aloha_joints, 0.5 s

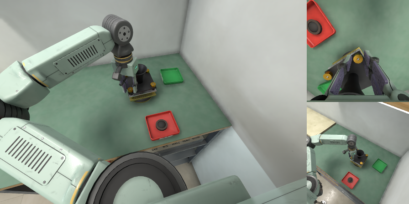R joints -57 101 74 117 72 99 148, 639 -23 117, 0 0 -100, 51 86 0, 33. Torso joints 597. Base. Head -15 52. Camera 229 -20 520, 60 -16 -79, -26 -96 0
[-0.998, 1.768, 1.288, 2.036, 1.265, 1.724, 2.588, 0.27, 0.597, 0.000, 0.000, 0.000, -0.266, 0.905]

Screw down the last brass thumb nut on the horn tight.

[-1.052, 1.807, 1.198, 2.035, 1.204, 1.722, 2.462, 0.27, 0.597, 0.000, 0.000, 0.000, -0.266, 0.905]
